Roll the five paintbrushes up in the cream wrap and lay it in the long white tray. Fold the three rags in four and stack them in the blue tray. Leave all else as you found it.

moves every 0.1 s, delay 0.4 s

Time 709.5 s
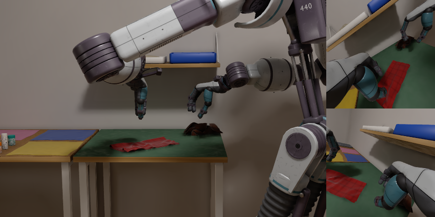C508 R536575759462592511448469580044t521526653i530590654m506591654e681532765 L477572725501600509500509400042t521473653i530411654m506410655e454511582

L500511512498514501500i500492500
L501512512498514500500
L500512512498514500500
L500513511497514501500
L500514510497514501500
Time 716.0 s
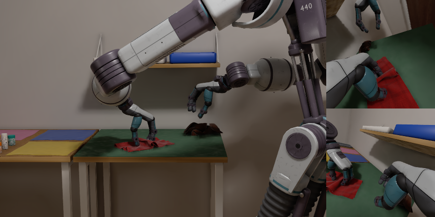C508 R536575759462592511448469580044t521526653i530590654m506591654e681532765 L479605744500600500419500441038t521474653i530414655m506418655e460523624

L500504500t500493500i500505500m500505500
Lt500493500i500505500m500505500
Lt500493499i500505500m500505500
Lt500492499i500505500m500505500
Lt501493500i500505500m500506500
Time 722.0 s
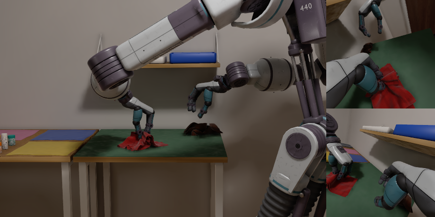C508 R535575759462592511448469580044t521526653i530590654m506591654e681532765 L478597743500600500418499442000t521456654i530436655m506437655e458520623

L500497500
hold
hold
L500496499500499500500e497495498
L500490499500498500500
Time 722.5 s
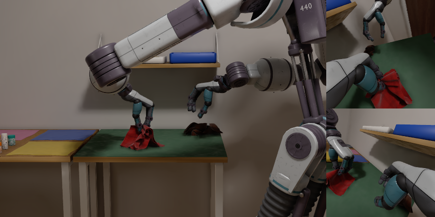C508 R535575759462592511448469580044t521526653i530590654m506591654e681532765 L478590744500600500418500442000t521456654i530436655m506437655e457517622

L500484499500497500500
L502481499500496500500
L502478499500495500500
L502478498500495500500
L501479498500495500500
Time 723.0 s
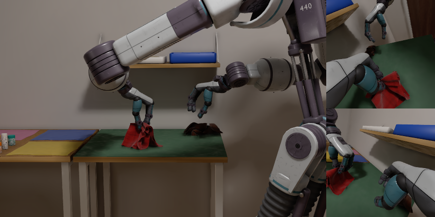C508 R535575759462592511448469580044t521526653i530590654m506591654e681532765 L478587743500600500420500440000t521456654i530436655m506437655e456516621

L501480498500494500500
L502481498500490499500e495489489
L503482498500487499500
L504482498501486500500
L504484497501485500500
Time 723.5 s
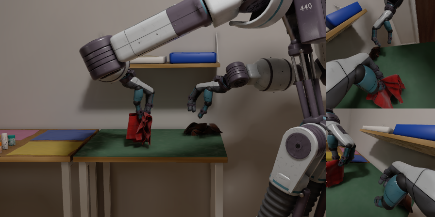C508 R535575759462592511448469580044t521526653i530590654m506591654e681532765 L479575743500600500426500433000t521456654i530436655m506437655e453512617

L504483496500485500500
L505483496500486500500
L505484496500486500500
L506485496500486499500
L506487496500486500500
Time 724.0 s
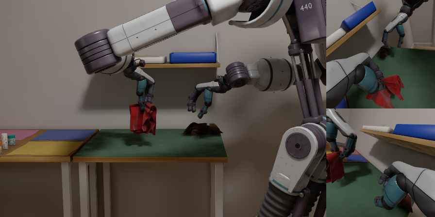C508 R535575759462592511448469580044t521526653i530590654m506591654e682532765 L481565741500600500445500416000t521456654i530436655m506437655e451507610

L506489496500487500500
L505491497500490500500
L503493498500493500500e498496496
L502497499500496500500
hold
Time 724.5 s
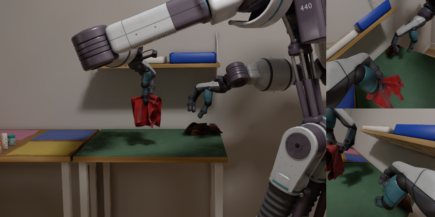C508 R535575759462592511448469580044t521526653i530590654m506591654e682532765 L484557739500600500470500405000t520456654i530436655m506437655e449504604

hold
hold
hold
hold
hold
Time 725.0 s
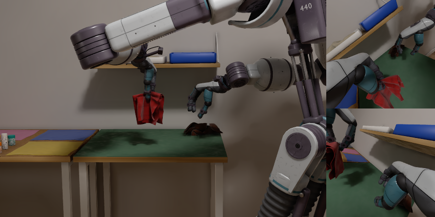C508 R535575759462592511448469580044t521526653i530590654m506591654e681532765 L485555738500600500479500402000t520456654i530436655m506437655e449503603

hold
hold
hold
hold
hold
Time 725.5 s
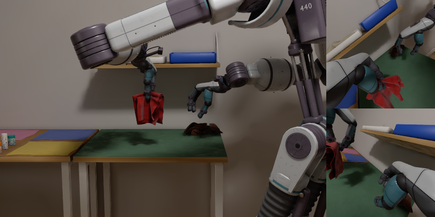C508 R535575759462592511448469580044t521526653i530590654m506591654e681532765 L485555738500600500478500402000t520456654i530436655m506437655e449503603

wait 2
L500493499501499500500
L501484499501497500500
L502475499502496500500
L505469499503495499500
L506466499503495499500
L507465499503495500500
L507465500503494500500e496488499
L509466500503494499500e496488500
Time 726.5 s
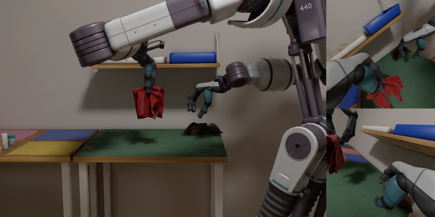C508 R535575759462592511448469580044t521526653i530590654m506591654e681532765 L485547738500600503483503401000t520456654i530436655m506437655e448501602

L510467499503495499500e497490502
L510468500503496500500e497491504
L512468502502497500500e497490509
L515468505502498499500e497489514
L518469507
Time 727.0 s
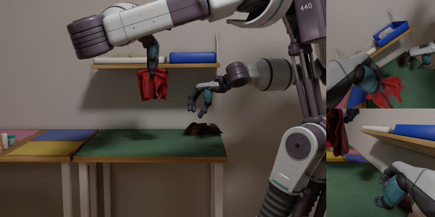C508 R535575759462592511448469580044t521526653i530590654m506591654e681532765 L490528738501600509494509401000t520456654i530436655m506437655e447495601

L520470509501499500500
L520470511501498500500
L521470513502498500500
L522472514
L522473514502499500500
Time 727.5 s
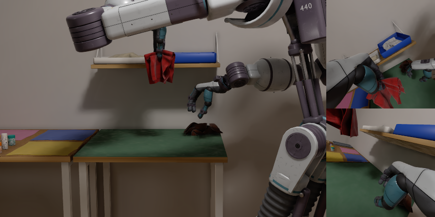C508 R535575759462592511448469580044t521526653i530590654m506591654e681532765 L498510740501599513498513401000t520456654i530436655m506437655e445490607

L522475515502498499500
L521477515
L521478517e504484533
L522479519500499500500e505482535
L523479522
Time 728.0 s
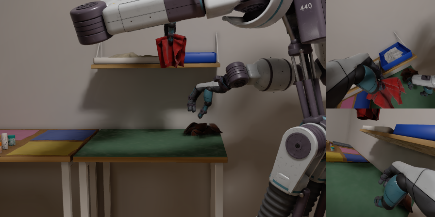C508 R535575759462592511448469580044t521526653i530590654m506591654e681532765 L509495747500599516502516401000t520456654i530436655m506437655e445485623

L524480525499499500500
L523481527
L521484528499500500500
L516488529499500500500
L511493530499499500500
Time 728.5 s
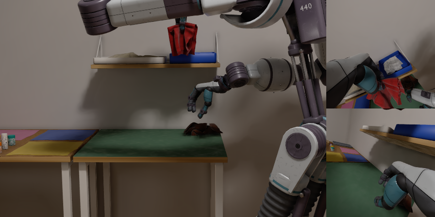C508 R535575759462592511448469580044t521526653i530590654m506591654e681533765 L522483758501599516504516401000t520456654i530436655m506437655e448477641

L507499532498499500500
L505503533496500500500e515490528
L504507533495500500500
L503510532496500501500
L501511526497500501500
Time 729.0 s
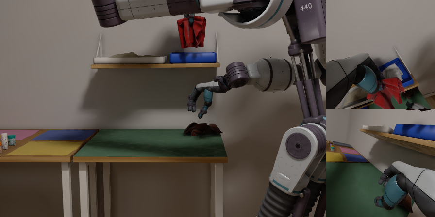C508 R536575759462592511448469580044t521526653i530590654m506591654e681532765 L531477773501599513505513401000t520456654i530436655m506437655e456470662

L500508519498500500500
L500504510
hold
hold
hold
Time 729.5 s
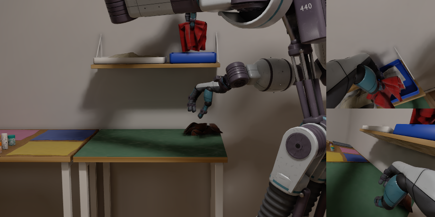C508 R536575759462592511448469580044t521526653i530590654m506591654e681533765 L533481789500600504505504400000t520456654i530436655m506437655e465467676

hold
hold
hold
hold
hold
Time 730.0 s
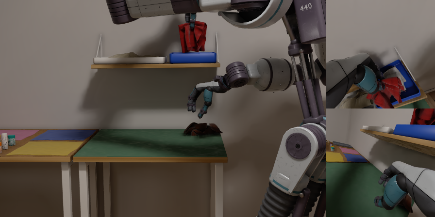C508 R535575759462592511448469580044t521526653i530590654m506591654e681532765 L533482791500600504505504400000t520456654i530436655m506437655e466467677

hold
hold
hold
hold
L500500500499500500500
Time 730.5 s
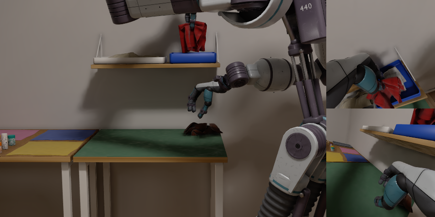C508 R535575759462592511448469580044t521526653i530590654m506591654e681532765 L533482791500600504505504400000t520456654i530436655m506437655e466467677

L500503501
L500506502498500500500
L500510503496500500500
L501511504496500500500
L501513505495500500500
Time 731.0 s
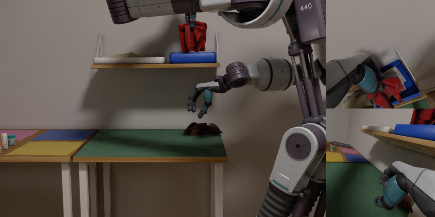C508 R535575759462592511448469580044t521526653i530590654m506591654e681532765 L533482791500600503505503400000t520456654i530436655m506437655e466467677

L500513506495500501500
L500511508496500501500
L500511509497500500500
L500511510497500500500
L500511510497500500500
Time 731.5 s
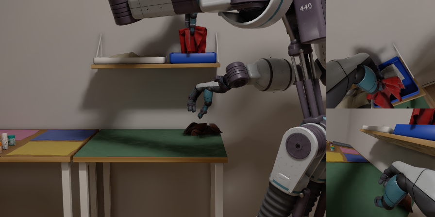C508 R535575759462592511448469580044t521526653i530590654m506591654e681532765 L533488792500600495505495400000t520456654i530436655m506437655e468468680

L500511511497500500500
L500511511497500500500
L500510510498500500500
L501510510498500501500e507498508
L500511511498500501500e508498508
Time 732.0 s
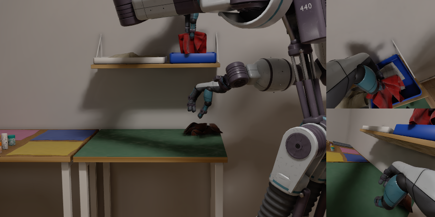C508 R535575759462592511448469580044t521526653i530590654m506591654e681532765 L533494797500599489504489401000t520456654i530436655m506437655e472469685

L500510511498500500500
L501509511498500500500
L500509510498500500500
L500507508498500500500
L500505505
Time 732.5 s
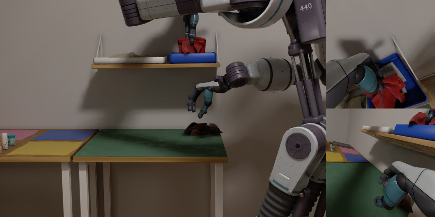C508 R535575759462592511448469580044t521526653i530590654m506591654e681532765 L533500803499599484505484401000t520456654i530436655m506437655e477469689

L500502502
hold
L500500500
hold
hold
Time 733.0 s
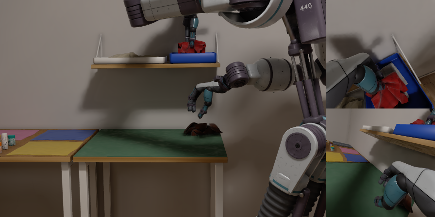C508 R535575759462592511448469580044t521526653i530590654m506591654e681532765 L534503807499598481504481402000t520456654i530436655m506437655e481470693

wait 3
L500500500
L500501501
L500502502
L500504503501500500500
L501504504502500500500
L500504504
L500503504502500500500
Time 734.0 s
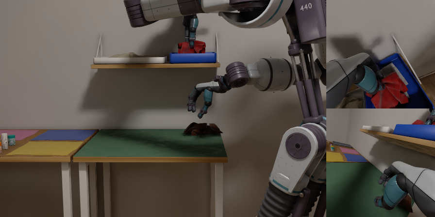C508 R535575759462592511448469580044t521526653i530590654m506591654e681532765 L534504807499598481504481402000t520456654i530436655m506437655e481470693

L500503504
L500504504502500500500
L501503504
L500504504502499500500
L500503505
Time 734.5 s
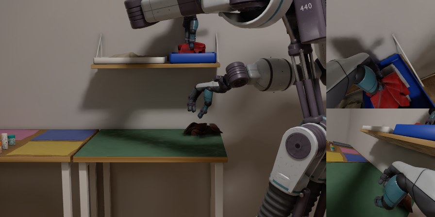C508 R535575759462592511448469580044t521526653i530590654m506591654e681532765 L534506809499599483504483401000t520456654i530436655m506437655e482472694

L500504504501500500500
L501503504502500500500
L500503505502500500500
L500503504503500500500
L500503504503500500500
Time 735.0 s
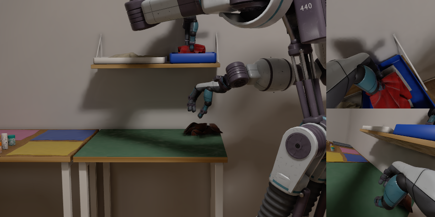C508 R535575759462592511448469580044t521526653i530590654m506591654e681532765 L534508812499599486505486401000t520456654i530436655m506437655e482474694

L500503504504500499500
L500502504505500499500
L500503503506500500500
L500502504507500500500
L500503504507500500500
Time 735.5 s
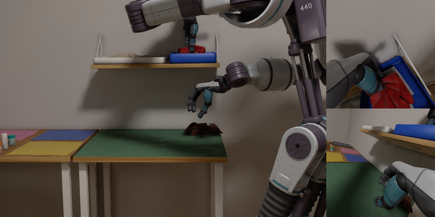C508 R535575759462592511448469580044t521526653i530590654m506591654e681532765 L534509814499600490505490401000t520456654i530436655m506437655e482475694

L500503503507500500500e494506493
L500503503507500500500
L500501503506500500500
L500501502504500499500
hold
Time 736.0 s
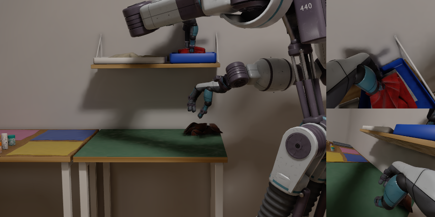C508 R535575759462592511448469580044t521526653i530590654m506591654e681532765 L534511817500600502505502400000t520456654i530436655m506437655e480480691

hold
hold
hold
Lt502484495i500506497m500503497
Lt502496498i500495499m500493499
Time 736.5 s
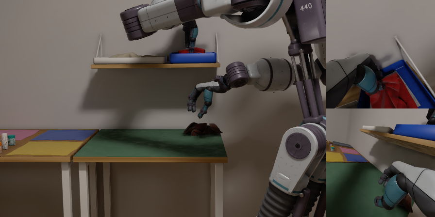C508 R535575759462592511448469580044t521526653i530590654m506591654e681532765 L534511819501599510505510401000t520456654i530436655m506437655e478482688

Lt501504499i500487501m500490498
Lt501507499i500487500m500487499
Lt500508500i500490500m500489500
Lt500504501i500497500m500494501
Lm500499501
Lt500499500m500501500
Li500501500
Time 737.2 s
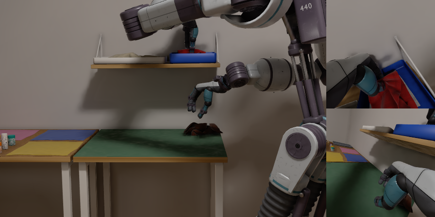C508 R535575759462592511448469580044t521526653i530590654m506591654e681532765 L534511819501599510505510401014t521459653i530424655m506426654e478482688

hold
L500499499
hold
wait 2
L500500500
hold
